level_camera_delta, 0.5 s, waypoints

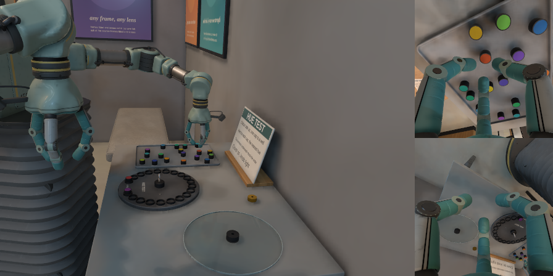R -265 238 545, 0 100 0, -20 0 98, 39, tips 0 -28 147, 24 14 147, -24 14 147. L -15 436 1193, 0 100 0, 31 0 -95, 26, tips 0 22 146, 18 -11 146, -18 -11 146. Base. Camera 491, 1 33 94, 100 -5 0

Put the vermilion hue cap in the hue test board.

R499499499500499500501t500500500i501500500m499500500 L499501500500499499502t500500500i501499500m499499500 B500500500
